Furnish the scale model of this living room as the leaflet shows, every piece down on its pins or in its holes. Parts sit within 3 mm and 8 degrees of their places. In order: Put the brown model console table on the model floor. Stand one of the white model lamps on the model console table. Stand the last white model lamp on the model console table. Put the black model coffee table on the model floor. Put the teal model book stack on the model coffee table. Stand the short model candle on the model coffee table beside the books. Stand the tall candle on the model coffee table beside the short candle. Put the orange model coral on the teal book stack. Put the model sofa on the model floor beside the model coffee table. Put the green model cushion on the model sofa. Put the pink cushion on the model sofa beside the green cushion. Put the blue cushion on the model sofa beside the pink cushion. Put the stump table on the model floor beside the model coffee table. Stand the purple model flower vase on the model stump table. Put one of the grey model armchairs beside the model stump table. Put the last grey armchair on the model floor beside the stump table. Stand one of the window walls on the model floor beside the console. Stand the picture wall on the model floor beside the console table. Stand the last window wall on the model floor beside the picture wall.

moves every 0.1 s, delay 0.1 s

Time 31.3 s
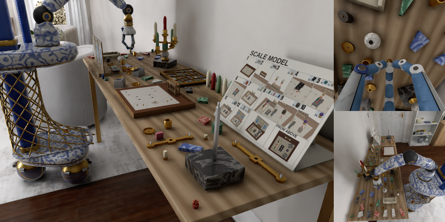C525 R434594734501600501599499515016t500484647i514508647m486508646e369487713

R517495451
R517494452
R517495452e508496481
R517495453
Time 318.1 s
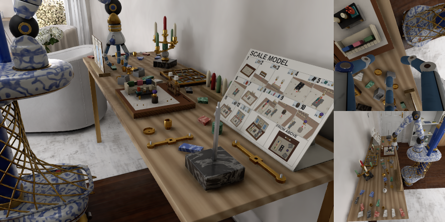C525 R440580568501600500414501552064t500455646i533519646m468519646e382461560

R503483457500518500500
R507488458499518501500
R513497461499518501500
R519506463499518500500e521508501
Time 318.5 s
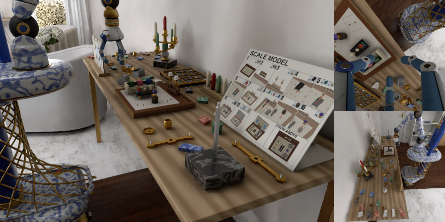C525 R441574549500600500432500573064t500455646i533519646m468519646e378459553

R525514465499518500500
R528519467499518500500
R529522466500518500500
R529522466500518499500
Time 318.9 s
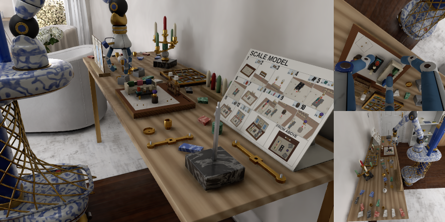C525 R452580533499600500455500589064t500455646i533519646m468519646e391464552

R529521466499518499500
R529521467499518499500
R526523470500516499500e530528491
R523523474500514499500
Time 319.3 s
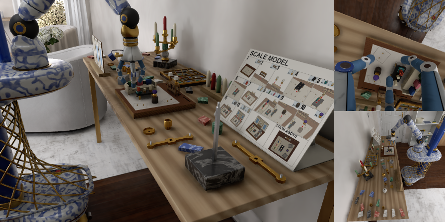C525 R465590518499600500481500598064t500455646i533519646m468519646e407476548

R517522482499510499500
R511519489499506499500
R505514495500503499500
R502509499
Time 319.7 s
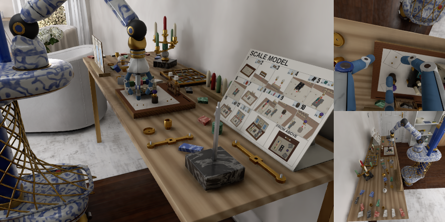C525 R471599510499600500495500600065t500455646i533519646m468519646e416486544

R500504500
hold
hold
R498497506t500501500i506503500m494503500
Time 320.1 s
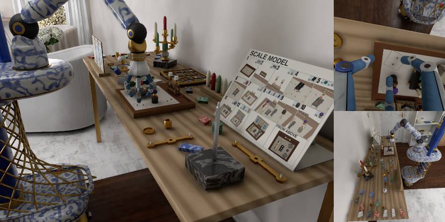C525 R471601510500600500495500600065t500455646i533519646m468519646e417488543

R495494512t500499500i507504500m493504500
R491489522500499500500
R488485531m496502500
R485481538500499500500
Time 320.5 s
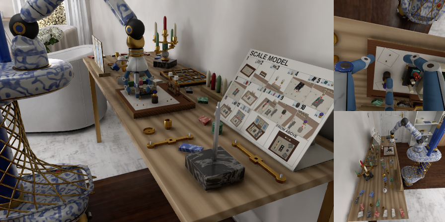C525 R468598517500600500494500600074t500454646i539522646m462522646e414484546

R484479543500498500500e476479526
R483478546500498501500
R483478546500498501500
R482478545500498501500
